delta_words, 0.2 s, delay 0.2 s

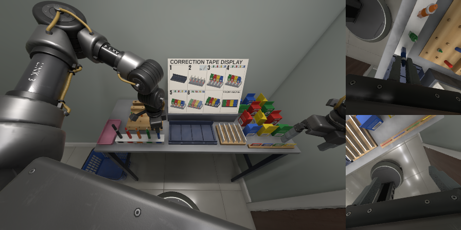R 478 387 198, 0 100 0, 96 0 -27, 110. L -75 474 317, 0 100 0, -19 0 98, 12. Camera 598, 0 76 65, 100 0 0

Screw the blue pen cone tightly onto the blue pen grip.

R right 0 L right 0 cw 54 close 12
